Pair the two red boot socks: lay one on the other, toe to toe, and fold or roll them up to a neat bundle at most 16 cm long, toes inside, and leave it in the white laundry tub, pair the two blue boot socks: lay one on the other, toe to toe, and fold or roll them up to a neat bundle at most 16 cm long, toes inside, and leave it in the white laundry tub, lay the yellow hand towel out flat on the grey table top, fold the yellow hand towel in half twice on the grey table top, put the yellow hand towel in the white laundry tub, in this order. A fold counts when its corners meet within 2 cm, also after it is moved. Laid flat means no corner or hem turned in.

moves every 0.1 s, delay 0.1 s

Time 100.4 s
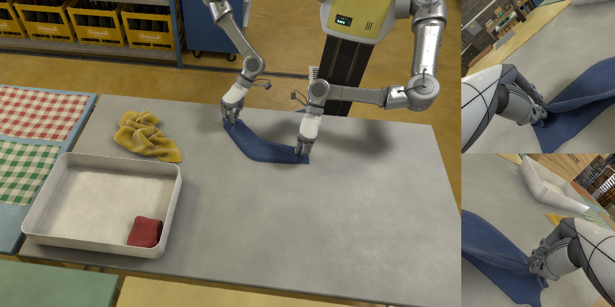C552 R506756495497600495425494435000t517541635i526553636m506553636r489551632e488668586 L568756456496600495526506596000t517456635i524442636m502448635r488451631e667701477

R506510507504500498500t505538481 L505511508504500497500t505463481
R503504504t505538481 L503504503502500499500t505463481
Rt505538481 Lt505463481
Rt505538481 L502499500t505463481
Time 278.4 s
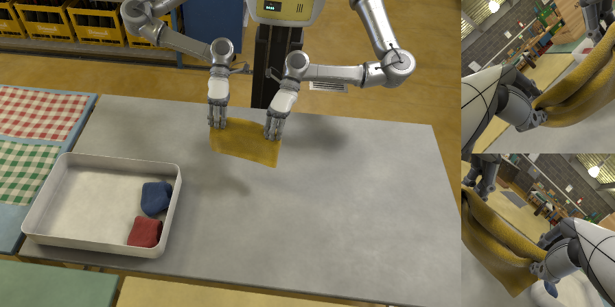C552 R494712449492594467494467406006t517542634i527563636m507566637r489560633e421665532 L536712437492594467538534586011t517461634i526435636m507434636r489440631e639681484

Rt504533484 Lt504466484
Rt504533484 Lt504466484
Rt504533484 Lt504466484
Rt504533484 Lt504466484
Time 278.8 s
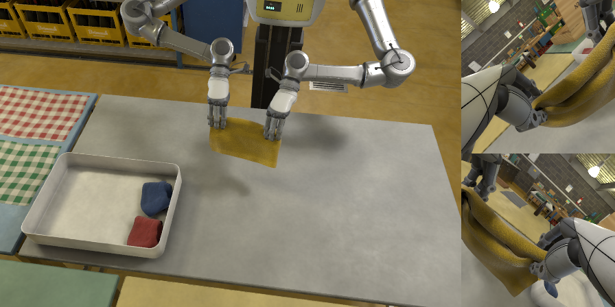C552 R494712449492594467494467406006t517542634i527563636m507566637r489560633e421665532 L536712437492594467538533586011t517461634i526435636m507434636r489440631e639681484

Rt504533484 Lt504466484
Rt504533484 Lt504466484
Rt504533484 Lt504466484
Rt504533484 Lt504466484
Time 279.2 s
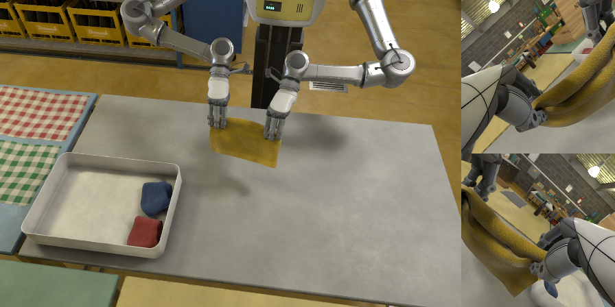C552 R494712449492594467494467406006t517542634i527563636m507566637r489560633e421665532 L536712437492594467538533586011t517461634i526435636m507434636r489440631e639681484

Rt504533484 Lt504466484
Rt504533484 Lt504466484
Rt504533484 Lt504466484
Rt504533484 Lt504466484
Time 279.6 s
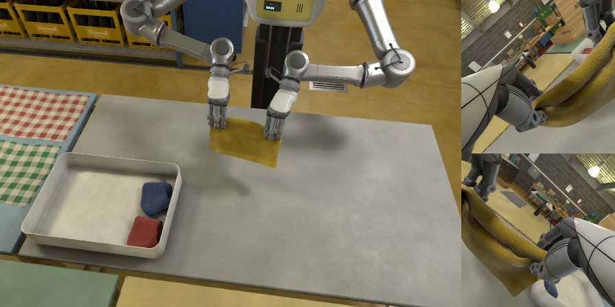C552 R494712449492594467494467406006t517542634i527563636m507566637r489560633e421665532 L536712437492594467538533586011t517461634i526435636m507434636r489440631e639681484

Rt504533484 Lt504466484
Rt504533484 Lt504466484 B501498500
Rt504533484 Lt504466484 B503492498
R500499500t504533484 Lt504466484 B506483497
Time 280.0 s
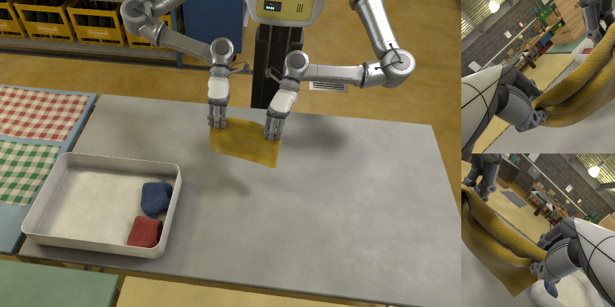C552 R494711449492594467494467406006t517542634i527563636m507566637r489560633e420665532 L536711437492594467538534586011t517461634i526435636m507434636r489440631e637681484

Rt504533484 L498499501t504466484 B510474495
Rt504533484 Lt504466484 B513466494
R496500501t504533484 Lt504466484 B516458492
Rt504533484 Lt504466484 B518451491
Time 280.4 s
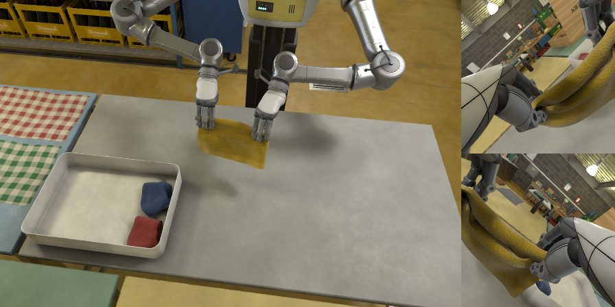C552 R482711447491594467493467406006t517542634i527563636m507566637r489560633e410665532 L524711435491594467540534585011t517461634i526435636m507434636r489440631e626681481

Rt504533484 Lt504466484 B520445490
Rt504533484 Lt504466484 B522441490
Rt504533484 Lt504466484 B523437489
Rt504533484 Lt504466484 B524435488
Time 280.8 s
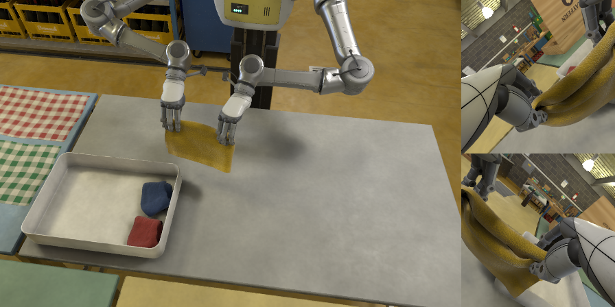C552 R449711445490594468490467406006t517542634i527563636m507566637r489560633e376665531 L491711431490594467542534584011t517461634i526435636m507434636r489440631e591681473

Rt504533484 Lt504466484 B525434488
Rt504534484 L500499502499501500500t504466484 B525434488
Rt504534484 Lt504466484 B524436488
Rt504534484 Lt504466484 B522439488
